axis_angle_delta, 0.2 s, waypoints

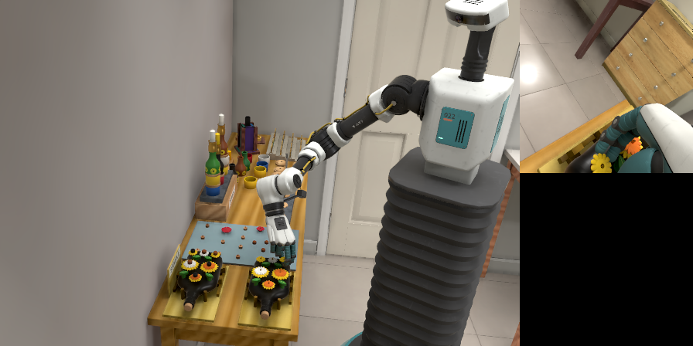R 365 -355 78, 0 0 -100, 59 81 0, 24, tips 15 27 124, 24 66 125, 6 66 125, -10 43 55, -22 42 50. Base. Camera 1440 233 977, -75 -48 -45, -55 83 4

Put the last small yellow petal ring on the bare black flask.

position: 0.0 0.0 0.0; gripper: 2.5; thumb: 0.0 -0.2 0.0; index: 0.0 0.2 0.0; middle: 0.0 0.2 0.0; ring: 0.0 0.0 0.0; little: 0.0 0.0 0.0
base: 0.0 0.0 0.0
